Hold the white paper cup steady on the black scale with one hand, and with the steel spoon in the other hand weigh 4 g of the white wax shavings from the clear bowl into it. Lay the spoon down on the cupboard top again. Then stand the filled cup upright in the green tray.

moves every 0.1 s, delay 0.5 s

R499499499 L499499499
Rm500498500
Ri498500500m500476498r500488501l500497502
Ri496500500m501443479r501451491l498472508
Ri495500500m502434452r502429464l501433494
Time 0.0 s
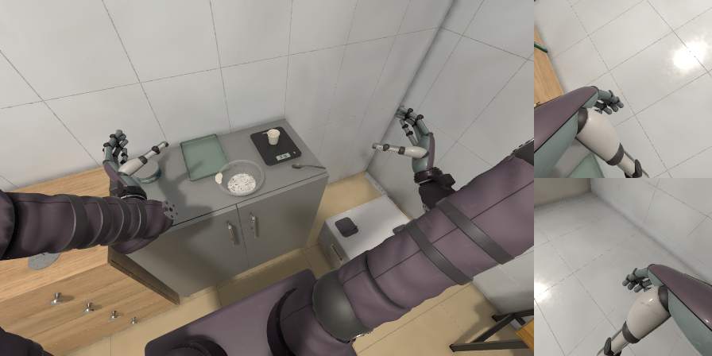C550 R586601379422483561562460568114t515476637i521609641m504609641r487610636l472611618e584547293 L415599363525484596597502475114t515524637i521391641m504391641r487390636l472389618e421537255

Ri496500500m502456447r504441438l505425459
Rm502483464r502472451l506455439
Rr502494477
Rm500499495r501499492l501504482
Rt500501500i500499500r500501494l501501495
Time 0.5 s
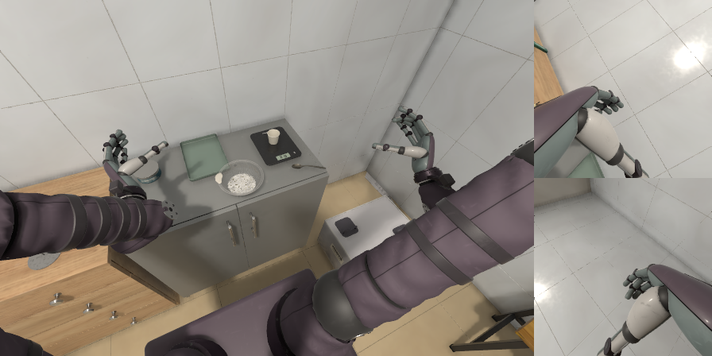C550 R585601379422483561562460568090t515475637i517609641m505552618r489559625l470576626e584547293 L415599363525484596597502475114t515524637i521391641m504391641r487390636l472389618e421537255

R499500499t500511502i500488500
R498503500t500514502i500488500
R498504500t500515502i500488500
R498503500i500488500
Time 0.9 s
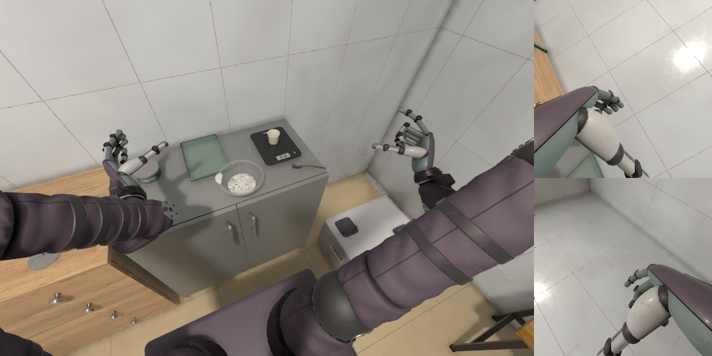C550 R585601379422483561562460568082t515475637i515609641m507535582r492531575l477531565e584547293 L415599363525484596597502475114t515524637i521391641m504391641r487390636l472389618e421537255

Ri500488499
Ri500488494
Rt500504498i500488486
Rt500508496i500488484
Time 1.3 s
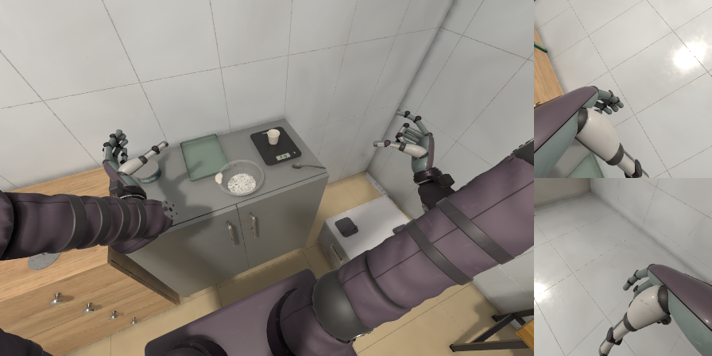C550 R585602379422483561562460568063t515488639i515597641m506535580r491532570l477531563e585548293 L415599363525484596597502475114t515524637i521391641m504391641r487390636l472389618e421537255

Rt500511490i500489489
Rt499511486i500489496
Rt499510486i500494499
R499498498t500512491i501495500
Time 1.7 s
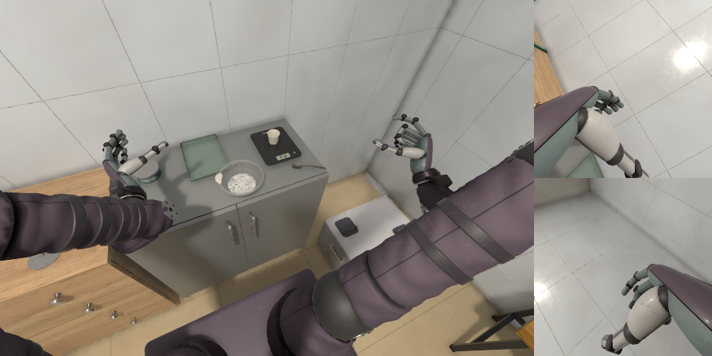C550 R585602379422483561562460568049t515494640i515579634m506535580r491532570l477531563e585548293 L415599363525484596597502475114t515524637i521391641m504391641r487390636l472389618e421537255

Rt500509496i500497500
Rt500503499i500497499
R499498498t500505499i501491497m500500497r500500497l500501498
Rt500502500i500499500m500500499r500500499l501500500
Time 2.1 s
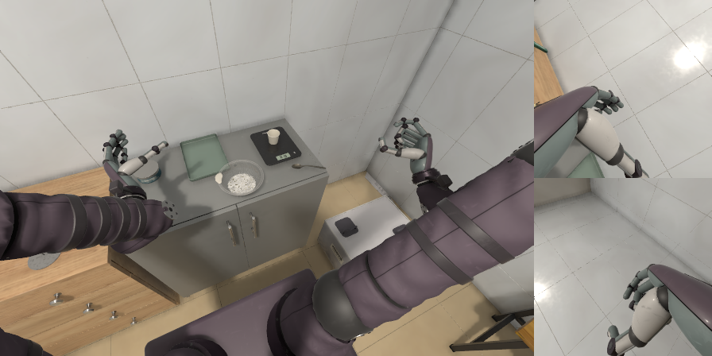C550 R585602379422483561562460568027t515509626i515566623m506535580r491532570l477531563e585548293 L415599363525484596597502475114t515524637i521391641m504391641r487390636l472389618e421537255

Rt501503500m500500501r500500501
Ri500502501m500500502r500500502l500500501
Rt501502500i500502501r500500501
R498500499t500501500i500501500
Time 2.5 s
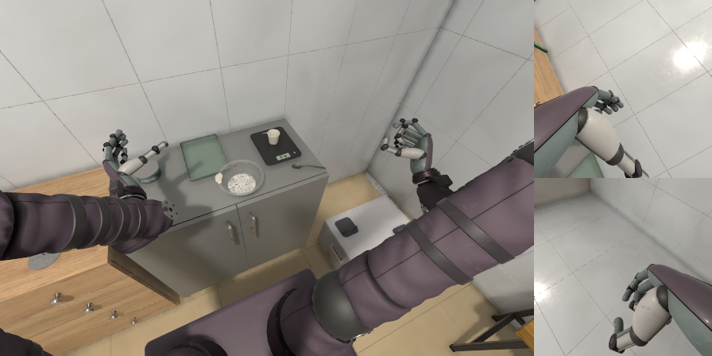C550 R585602379422483561562460568016t515517622i516561622m506535579r491532570l477532562e585548293 L415599363525484596597502475114t515524637i521391641m504391641r487390636l472389618e421537255

R497502501499499500500
R494505503497498500500
R491508505495497500500
R488512507493495499500
R484517508491494499500e499502508
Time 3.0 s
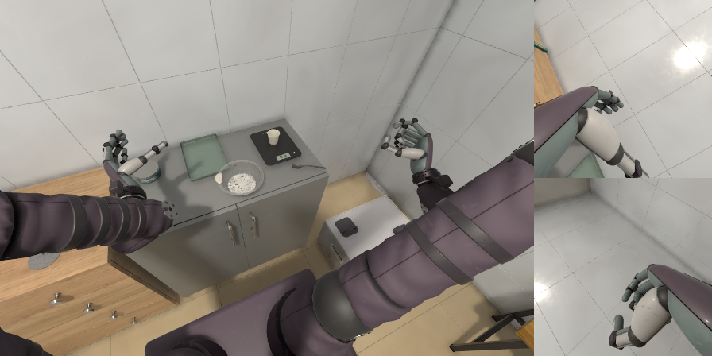C550 R585602379422483561562460568013t516521622i516563623m506535580r491532570l478532563e585548293 L415599363525484596597502475114t515524637i521391641m504391641r487390636l472389618e421537255

R481521510490493498500e499502510
R477525511488492498500e498502512
R475529512486491497500e497503513
R472532512484490495500e496503514
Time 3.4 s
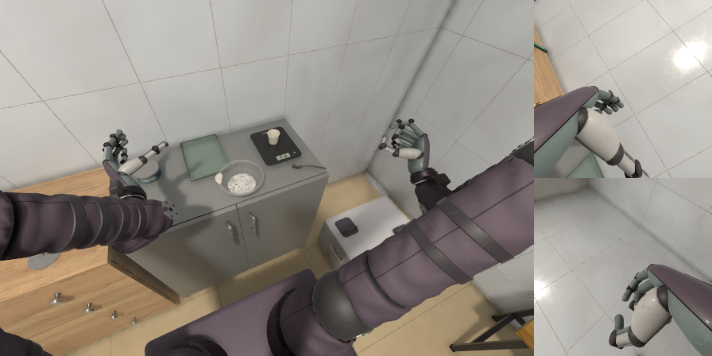C550 R583605380421486559560463571013t516521622i516563623m506535580r491532570l478532563e585548294 L415599363525484596597502475114t515524637i521391641m504391641r487390636l472389618e421537255

R470536512483489494500e495503515
R468538511482489492500e494502516
R467542510481488491500e493502518
R466544508481488489500e491502519
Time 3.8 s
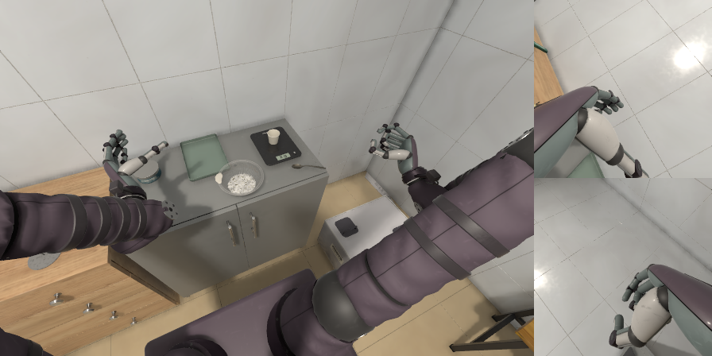C550 R576613384416494554553471580013t516521622i516563623m506535580r491532570l478532563e585549297 L415599363525484596597502475114t515524637i521391641m504391641r487390636l472389618e421537255

R466546506480488487500e489502519
R468546505480488485500e487501519
R470546503481488483500e485500520
R473546502482488481500e483500520
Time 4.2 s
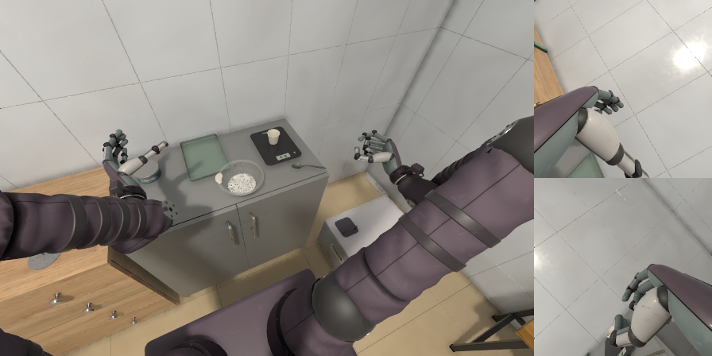C550 R567625387410509543541483590013t516521622i516563623m506535580r491532570l478532563e583550302 L415599363525484596597502475114t515524637i521391641m504391641r487390636l472389618e421537255

R477545501483489479500e481499520
R481543501484489478500e479499519
R486540502486490476500e477498518
R490536503488490475500e476497517
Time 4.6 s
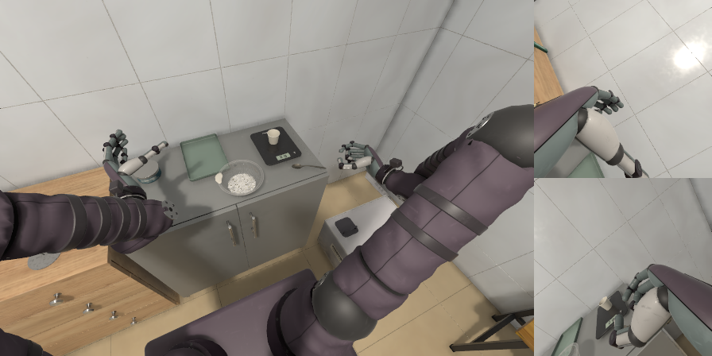C550 R556641388408529527528498596013t516521622i516563623m506535580r491532570l478532563e580551308 L415599363525485596597502475114t515524637i521391641m504391641r487390636l472389618e421537255

R494531505490491474500e474496515
R498526507493491473500e474495513
R501521510495492473500e473495511
R504516512497492473500e473495510
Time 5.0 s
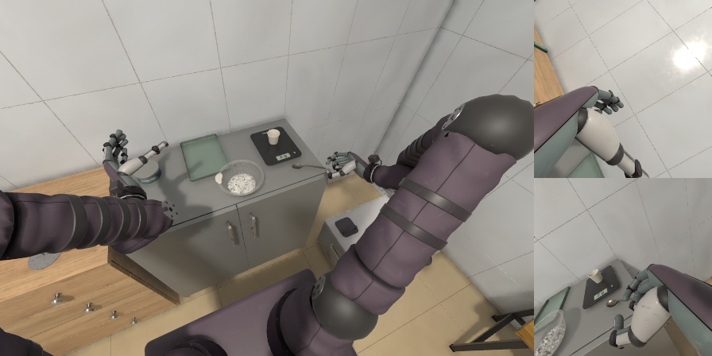C550 R550656387415552509517510598013t516521622i516563623m506535580r491532570l478532563e574551315 L415599363525485596597502475114t515524637i521391641m504391641r487390636l472389618e421537255

R505510515499493474500e473495508
R506504518501494475500e473494506
R507500519503494477500e474494505
R507496520504495478500
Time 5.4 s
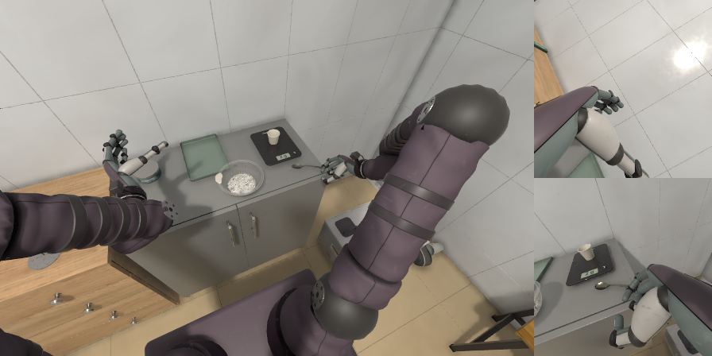C550 R550667389432573496511515598013t516521622i516563623m506535580r491532570l478532563e567550319 L415599363525484596597502475114t515524637i521391641m504391641r487390636l472389618e421537254

R506493521505495480500
R505490521505496482500
R505488520505496484500
R503488518505497486500
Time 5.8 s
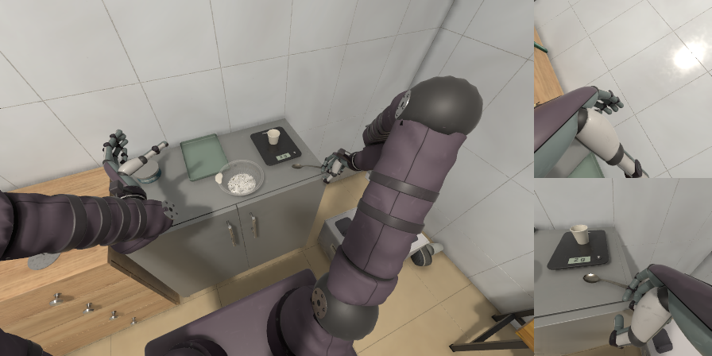C550 R553670394454588492507513599013t516521622i516563623m506535580r491532570l478532563e558549321 L415599363525484596597502475114t515524637i521391641m504391641r487390636l472389618e421537254

R502488515505497488500
R501489513505498490500
R501491510504499493500
R501493506503499495500
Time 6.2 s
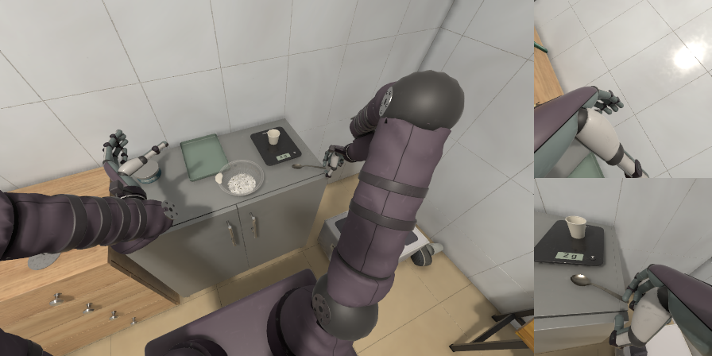C550 R556669401472596495505507600013t516521622i516563623m506535580r491532570l478532563e553547321 L415599363525484596597502475114t515524637i521391641m504391641r487390636l472389618e421537254

hold
hold
hold
hold
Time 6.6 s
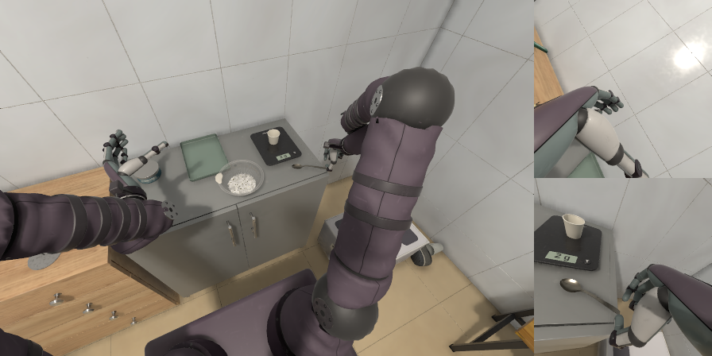C550 R557666406484599499502501600013t516521622i516563623m506535580r491532570l478532563e549546321 L415599363525484596597502475114t515524637i521391641m504391641r487390636l472389618e421537254

R499502500
R499507500
R498514500e500508511
R498520501e503511514
R498523501e505512515
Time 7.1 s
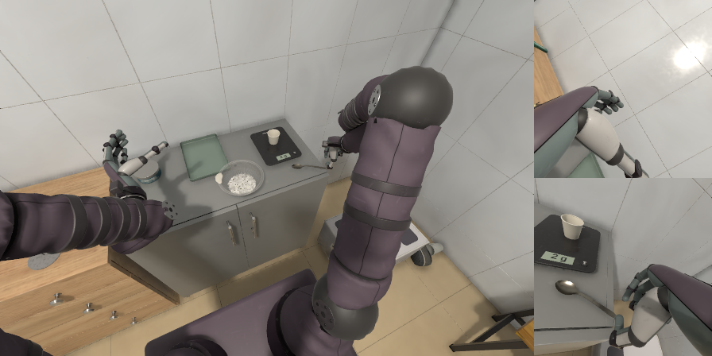C550 R558665407486599500502500600013t516521622i516563623m506535580r491532570l478532563e549546321 L415599363525484596597502475114t515524637i521391641m504391641r487390636l472389618e421537254

R498523501e509512513
R499519500e509510510
R499514499e508508507
R500508499e506505505
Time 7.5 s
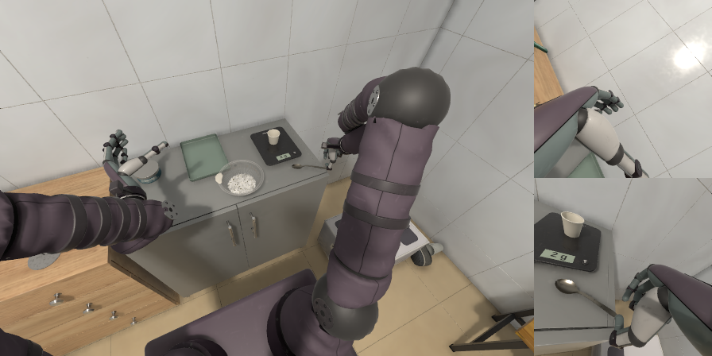C550 R558669407486599500502500600013t516521622i516563623m506535580r491532570l478532563e549547323 L415599363525484596597502475114t515524637i521391641m504391641r487390636l472389618e421537254

R500505499e504503503
R500503499e503502502
Re501502502
hold
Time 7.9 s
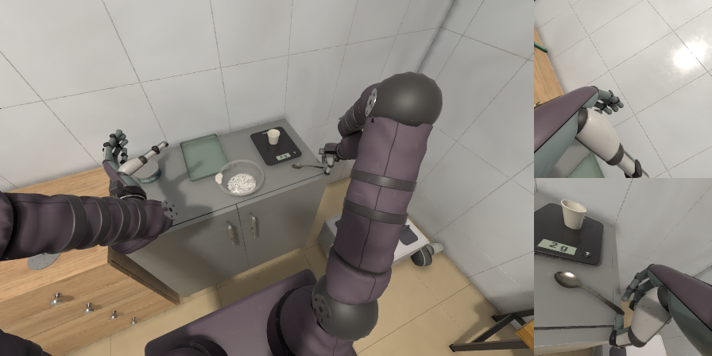C550 R557675407486599500502500600013t516521622i516563623m506535580r491532570l478532563e551551327 L415599362525484596597502475114t515524637i521391641m504391641r487390636l472389618e421537254

L500500499
hold
hold
hold
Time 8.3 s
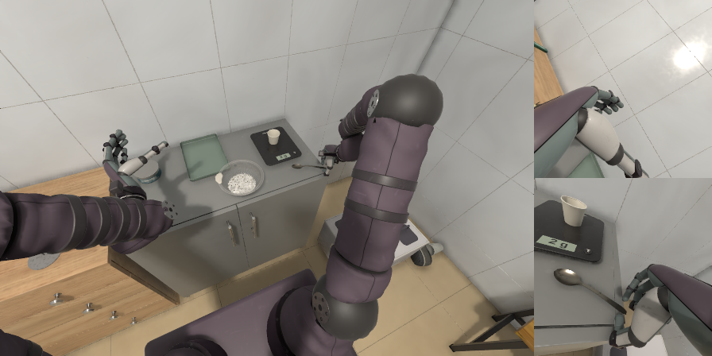C550 R557676407486599500502500600013t516521621i516563623m506535580r491532570l478532563e552552327 L415599362525484596597502475114t515524637i521391641m504391641r487390636l472389618e421537254

hold
Rt500505501i500495500
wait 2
Ri500495500
hold
Rt500502500i500495500
Rt501503500i501495500
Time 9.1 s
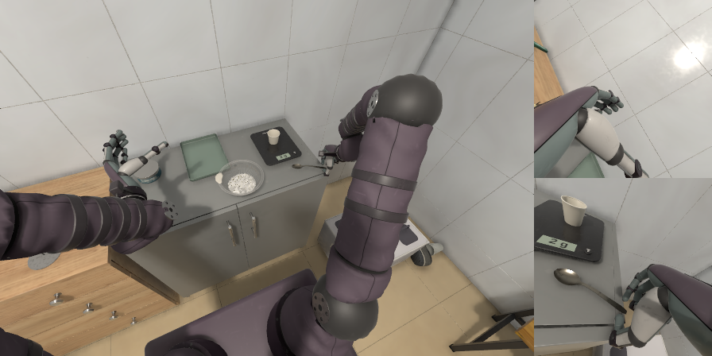C550 R557676407486599500502500600010t516523621i516561623m506535580r491532570l478532563e552552327 L415599363525484596597502475114t515524637i521391641m504391641r487390636l472389618e421537255

Ri501495500
Rt500503500i500495500
Rt500503501i500495501
Rt500503501i500496501
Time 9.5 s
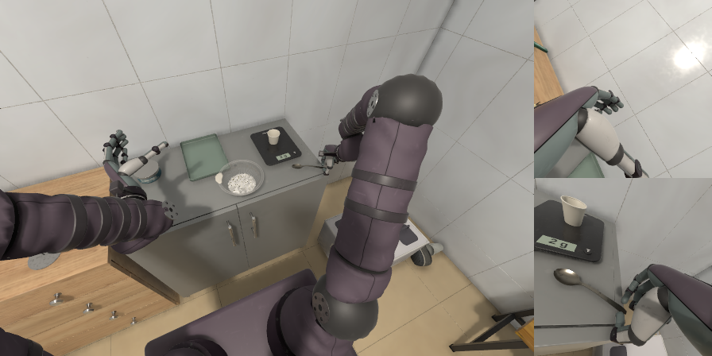C550 R557676408486599500502500600005t516526621i516556623m506535580r491532570l478532563e552552327 L415599363525484596597502475114t515524637i521391641m504391641r487390636l472389618e421537255

Rt500499500i500499499
R499501498t500502499i501497498m500500498r500500498l500500498
Ri501497497m500500496r500500496l500500497
Rt500503499i501496498m500500496
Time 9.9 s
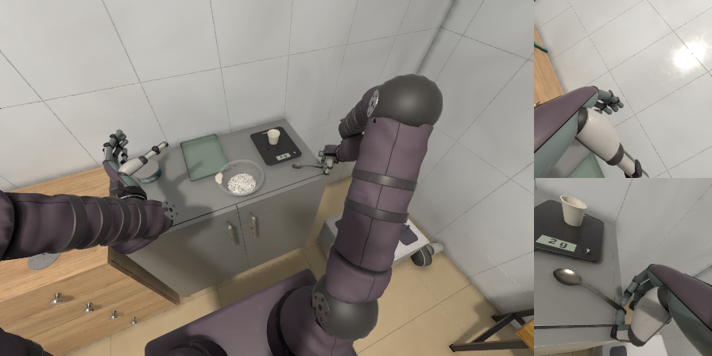C550 R557676408486599501502500600000t517529621i517551623m506535580r491532570l478532563e552552327 L415599363525484596597502475114t515524637i521391641m504391641r487390636l472389618e421537255

Rm500500496r500500496l500501497
Rm500500496r500501496l500501497
R499501499
Rt500502500m500501497r500501497l500501497
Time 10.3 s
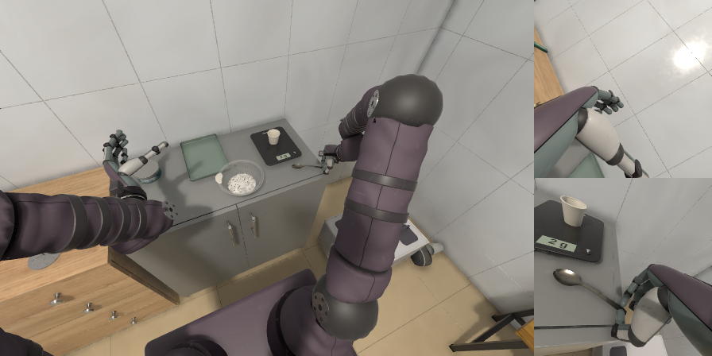C550 R557676408486599501502500600000t517530621i517551623m507535578r491532569l478532562e552552327 L415599363525484596597502475114t515524637i521391641m504391641r487390636l472389618e421537255

hold
Rm500501498r500501498l500501498
hold
hold
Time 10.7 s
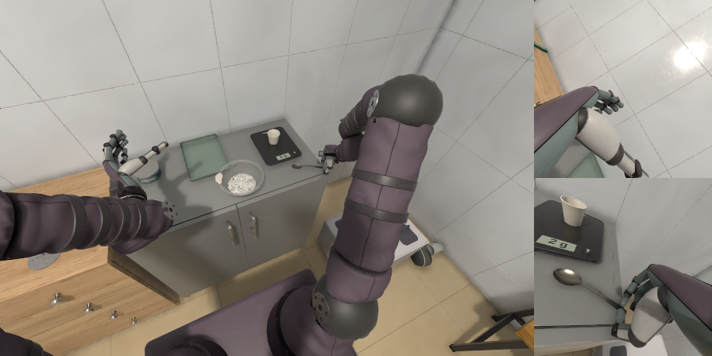C550 R557676407486599501502500600000t517531620i518551623m507535573r491533564l478533558e552552327 L415599363525484596597502475114t515524637i521391641m504391641r487390636l472389618e421537255

hold
hold
R499500499
R499499499
R499496499
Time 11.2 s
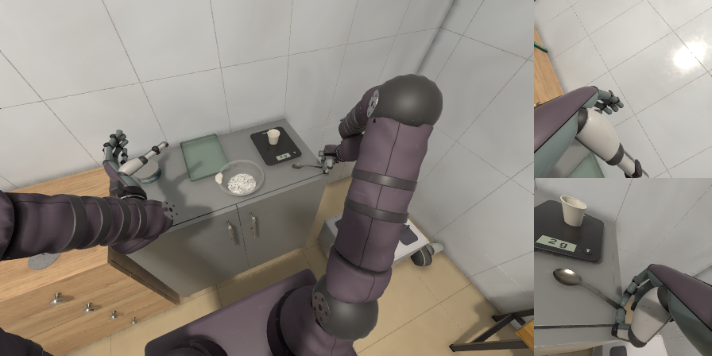C550 R557676408486599501502500600000t517531621i518551623m507536570r491534561l478534555e552552327 L415599363525484596597502475114t515524637i521391641m504391641r487390636l472389618e421537255

R499491498
R499484498
R500479499t500502499m500501499r500501500
R500478499t500501500i500497499m500501500
R500481499m500500501r500500501l500500501
Rm500499502r500499502
Rm500499502l500499501
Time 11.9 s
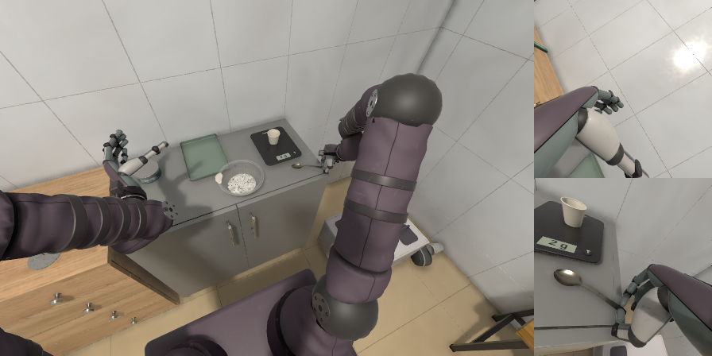C550 R557675407486599500502500600000t517530621i518550623m507536570r491534561l478534555e551551326 L415599363525484596597502475114t515524637i521391641m504391641r487390636l472389618e421537254

R500497499
hold
hold
hold
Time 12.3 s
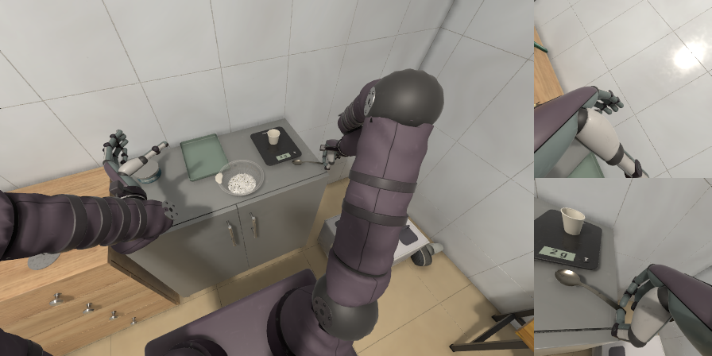C550 R557669407486599501502500600000t517530622i517550623m507536570r491534562l478534556e549548323 L415599362525484596597502475114t515524637i521391641m504391641r487390636l472389618e421537254

hold
Re506499498
Re512499496
Re516499494
Re517499493
Re515499493
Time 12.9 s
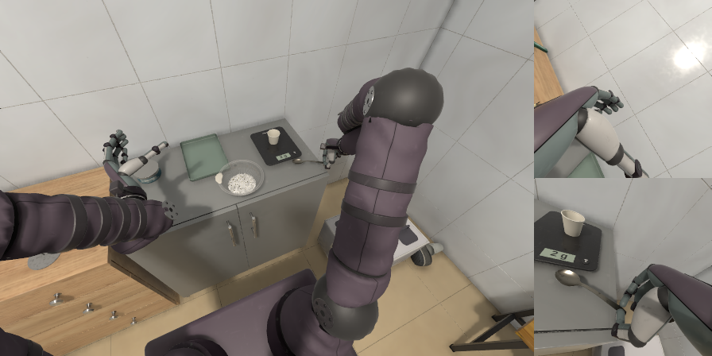C550 R557668407486599500502500600000t517530622i517550623m507535571r491534563l478533556e548548323 L415599362525484596597502475114t515524637i521391641m504391641r487390636l472389618e421537254

Re513499494
Re511499495
Re509499495
Re507499495
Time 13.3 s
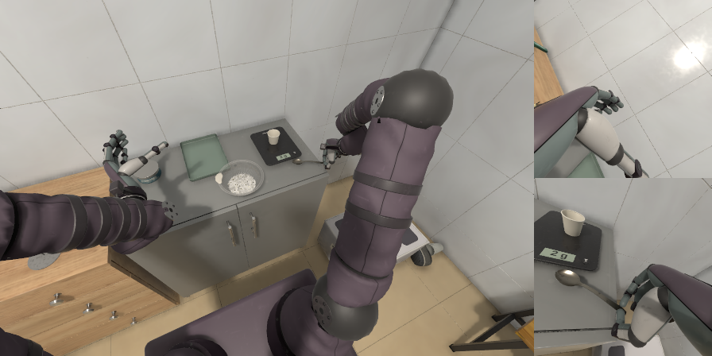C550 R557669407486599500502500600000t517530622i517550623m507535571r491534563l478533556e552548322 L415600362525484596597502475114t515524637i521391641m504391641r487390636l472389618e421537254

Re506499496
hold
Re503498496
Re501498497
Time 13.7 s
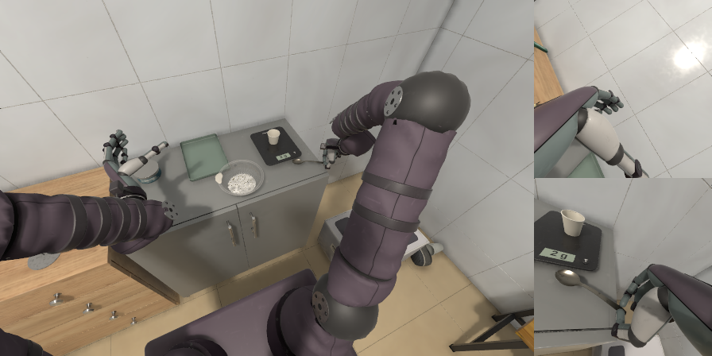C550 R557668407486599500502500600000t517530622i517550623m507535571r491534563l478533556e556547320 L415599363525484596597502475114t515524637i521391641m504391641r487390636l472389618e421537254

Re500498497
Re498497497
Re496497497
Re493496498
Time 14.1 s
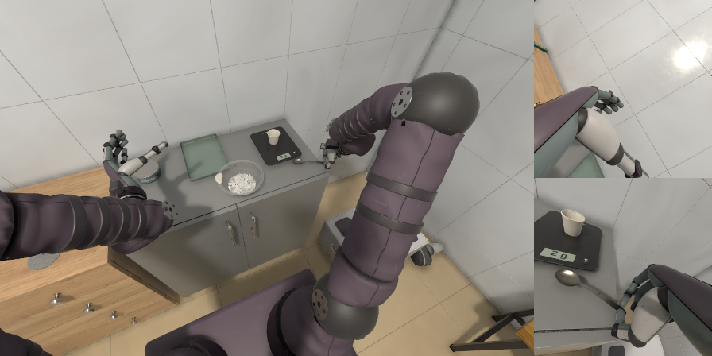C550 R557668407486599500502500600000t517530622i517550623m507535571r491534563l478533556e558547319 L415599362525484596597502475114t515524637i521391641m504391641r487390636l472389618e421537254

Re490496498
Re485495500
R500499498500501500500e479493502
R500499494500505500500e469491502
R498499491500510500500e458489502
R495497487501516501500e446487499
R495497482501521501500e438488497
R496498479501524501500t501502499e432490495
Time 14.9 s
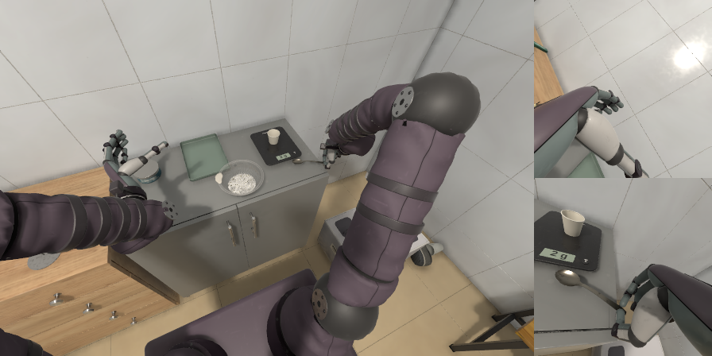C550 R557668407486599500502500600000t517530622i517550623m507535571r491534563l478533556e557547320 L415599363525484596597502475114t515524637i521391641m504391641r487390636l472389618e421537254

R496498478501526501500m500501499r500500499l500501499e429493494
R495499478501526501500t501503498i501497498m500501498r500501498e427497493
R493499478501527501500l500501499e426501492
R491500478501527500500t500503499e424506491
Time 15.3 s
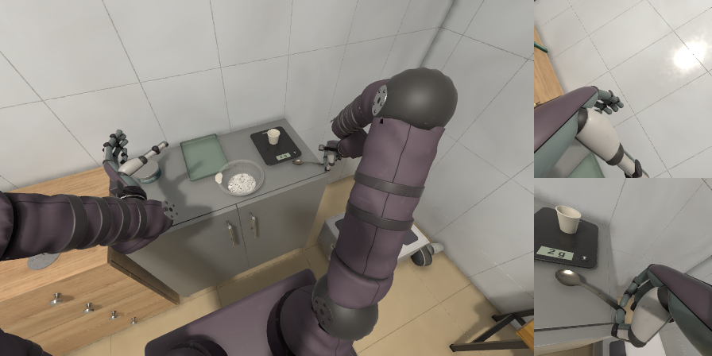C550 R557669404486599501513501599000t517530622i517550623m507535571r491534563l478533556e544546321 L415599362525485596597502475114t515524637i521391641m504391641r487390636l472389618e421537254

R489499479501527500500i500496498e424510488
R488500479500526500500e424515486
R487500480500526500500e425520484
R485500482500526500500e425525482
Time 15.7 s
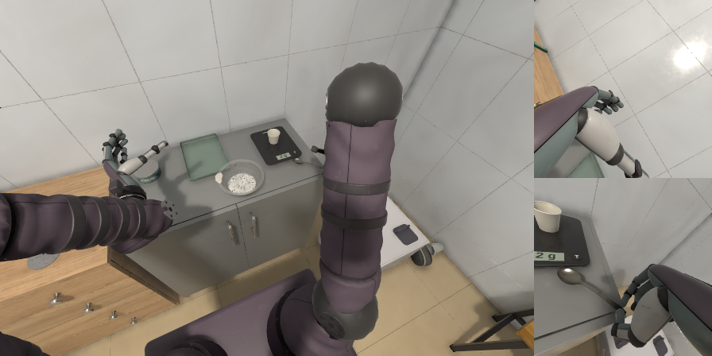C550 R555669397486599506539500592000t517530621i517550623m507536570r491535561l478534555e524545320 L415599363525484596597502475114t515524637i521391641m504391641r487390636l472389618e421537254

R483500484500527499500e425531479
R478501485501529499500e423538476
R474502486501532499500
R474501486501533499500
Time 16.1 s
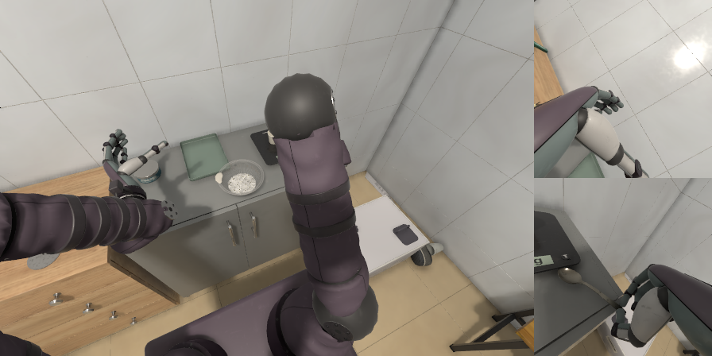C550 R552669391488599510563500577000t517531621i517550623m507536569r491535561l478534555e504549316 L415599363525484596597502475114t515524637i521391641m504391641r487390636l472389618e421537254

R477500488501531499500
R479500490501529499500
R478500492501527500500
R477500493500527500500
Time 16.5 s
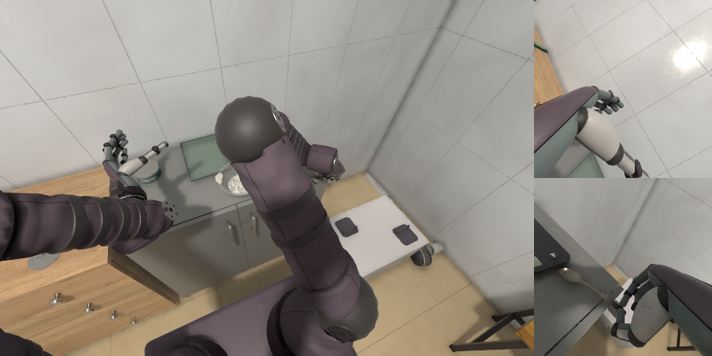C550 R548669386490599511579501561000t517531621i517550623m507536569r491535561l478534555e485557310 L415599363525484596597502475114t515524637i521391641m504391641r487390636l472389618e421537255

R476500495500527500500e478528490
R476501497500527500500e488518495
R476501499500526500500e495509500
R477501501500526500500e500504505
